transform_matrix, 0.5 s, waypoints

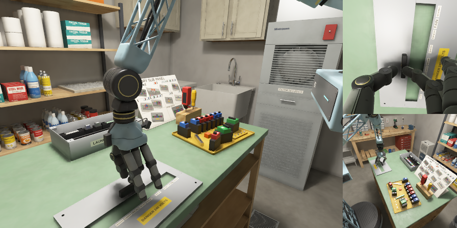R 618 252 65, 0 0 -100, -99 16 0, 8, tips 0 -16 175, 30 99 175, 0 15 178, -30 99 175. Camera 252 626 424, 47 -82 -31, -86 -50 1
matrix: -0.164 -0.987 0.002 0.618 -0.987 0.164 0.003 0.252 -0.003 -0.002 -1.000 0.065; gripper: 0.008; thumb: 0.000 -0.016 0.175; index: 0.030 0.099 0.175; middle: 0.000 0.015 0.178; ring: -0.030 0.099 0.175

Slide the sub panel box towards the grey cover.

matrix: -0.181 -0.983 -0.003 0.761 -0.983 0.181 0.000 0.158 0.001 0.003 -1.000 0.120; gripper: 0.025; thumb: 0.000 -0.025 0.176; index: 0.030 0.125 0.157; middle: 0.000 0.023 0.179; ring: -0.030 0.125 0.157
